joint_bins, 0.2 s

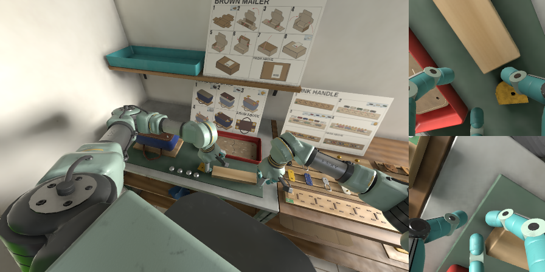R joints 73 20 -90 99 -140 105 121, 461 -45 831, 0 0 -100, -26 96 0, 26, tips 0 -21 147, 18 10 146, -18 10 146. L joints 65 49 -82 130 89 -105 126, 424 191 856, 26 -5 -96, -94 -24 -24, 62, tips 0 41 147, 33 -19 147, -33 -19 147. Torso joints 370. Base. Camera 96 41 1405, 59 35 -73, 50 -86 0

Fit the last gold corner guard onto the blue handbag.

128 128 128 128 128 128 128 46 128 128 128 128 128 128 128 128 128 131 130 128 126 139 128 96 112 128 126 127 128 128 128 128 128 128 128 128 128 128
